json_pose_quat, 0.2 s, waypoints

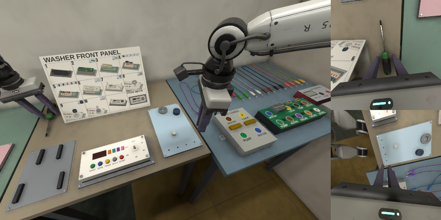R 419 -102 116, 0 0 -100, 100 -1 0, 13. L 537 552 24, 9 -5 -99, -44 89 -9, 46. Base. Camera 151 3 450, 71 3 -70, 4 -100 0
{"right": {"position": [0.419, -0.102, 0.116], "rotation": [0.000, 0.710, 0.704, -0.001], "gripper": 0.013}, "left": {"position": [0.537, 0.552, 0.024], "rotation": [0.039, -0.228, 0.972, -0.037], "gripper": 0.046}, "base": [0.000, 0.000, 0.000]}

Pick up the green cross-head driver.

{"left": {"position": [0.538, 0.552, 0.017], "rotation": [0.040, -0.228, 0.972, -0.038], "gripper": 0.006}}
